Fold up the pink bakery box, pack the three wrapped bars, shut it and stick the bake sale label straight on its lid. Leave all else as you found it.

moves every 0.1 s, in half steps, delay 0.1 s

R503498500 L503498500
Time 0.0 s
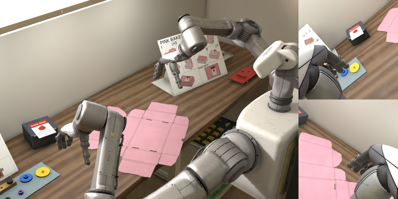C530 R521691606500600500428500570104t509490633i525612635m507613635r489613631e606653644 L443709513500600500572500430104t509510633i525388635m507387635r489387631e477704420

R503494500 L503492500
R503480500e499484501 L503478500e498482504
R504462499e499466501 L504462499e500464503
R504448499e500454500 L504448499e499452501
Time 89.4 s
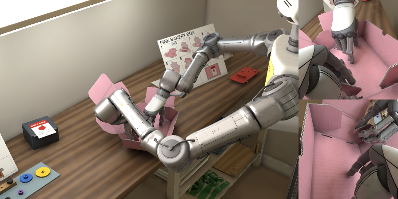C530 R510759621500600500429500430047t512508634i516595635m507547579r489544570e583694706 L488749588532595493476500403019t516468634i525433636m507433635r489434632e525706508

Lt501497500i500506500m500505500r500506500
Lt501496501i500506500m500505500r500506500
Li500506500m500505500r500506500
Lt501496500i500506500m500505500
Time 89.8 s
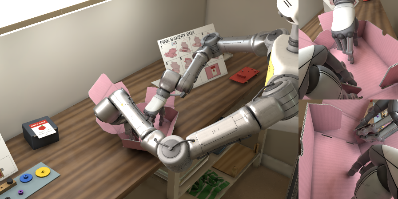C530 R510759621500600500429500430047t512508634i516595635m507547579r489544570e583694706 L488749588532595493476500403008t516464635i525441636m507439635r489442632e525706508

Lt501494500m500505500
Lt501493500
Lt501493498i499505498m500501499r500502499
Lt502482493i497512495m500504497r500504498
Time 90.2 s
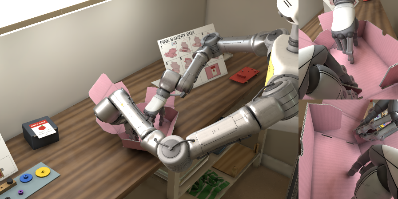C530 R510759621500600500429500430047t512508634i516595635m507547579r489544570e583694706 L488749588532595493476500403000t517461635i525444636m507444636r489444632e525706508

Lt503472486i496518492m499508495r500506497
Lt504469485i496519491m499509495
Lt503469486i496520491m499509496
L503500500500498506500t503469486
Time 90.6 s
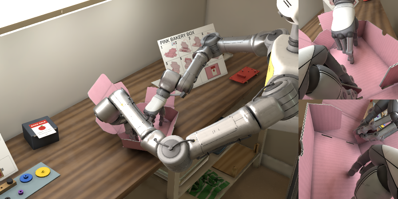C530 R510759621500600500429500430047t512508634i516595635m507547579r489544570e583694706 L488749588532594493476500403000t517459634i524446636m506445635r488445631e525706508

L508502503498494513500t503469486
L511504503498490518500t503468485i495518491
L511504503498488518500t503468485i495518492
L511506503498488518500t503468485
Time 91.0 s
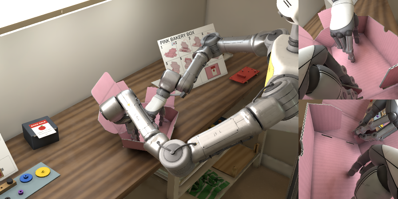C530 R510759621500600500429500430047t512508634i516595635m507547579r489544570e583694707 L490750589523597493481497402000t517460634i526447635m506445635r489445631e527708504

L512506505499488517500t503468485
L511506506500488518500t503468485
L510506505500488518500t503468485
L510508505499488517500t503468485
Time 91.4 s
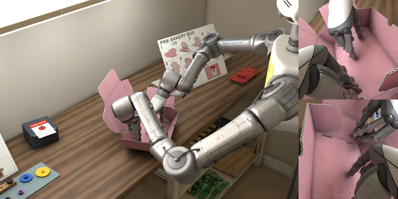C530 R510759621500600500429500430047t512508634i516595635m507547579r489544570e583694706 L491751590511599493491494401000t517460634i526447635m506446635r489445631e530711499

L510508505499488517500t503468485
L510508505500488518500t503468485
L510508505502488517500t503468485
L508508506502488517500t503468485
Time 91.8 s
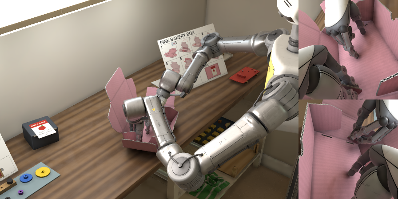C530 R510759621500600500429500430047t512508634i516595635m507547579r489544570e583694706 L493753591498600494500494400000t517460634i526447635m506446635r488445631e534715495

L508508506502486517500t503468485
L508508506502486517500t503468485m500507496
L508508506502488517500t503468485
L507508499504498513500t503468485
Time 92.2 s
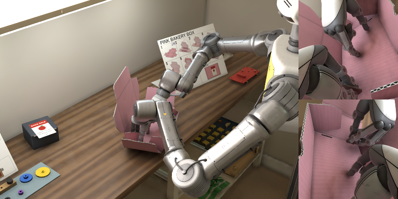C530 R510759621500600500429500430047t512508634i516595635m507547579r489544570e583694706 L494754592487599494511496401000t517460634i526447635m506446635r488445631e538720493

L508510490505514509500t503468485
L505508485506526503500t503468485
L502508482504530499500t503468485
L501506486503524497500t503468485
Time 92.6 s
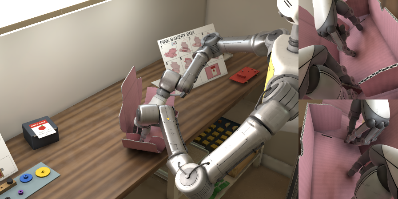C530 R510759621500600500429500430047t512508634i516595635m507547579r489544570e583694706 L495756590481598500500500400000t517460634i526447635m507446635r489445631e541721489

Lt503468485
Lt503468485
L500502500t503468485
Lt503468485
L500506500t503468485
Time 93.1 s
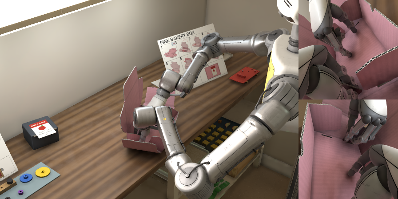C530 R510759621500600500429500430047t512508634i516595635m507547579r489544570e583694706 L495756589481598502492501400000t517460634i526447635m507446634r489445631e540718487

L500512500499500499500t503468485i494518491
L500518500t503468485
L500518500t503468485m499506497
L499520499t503468485
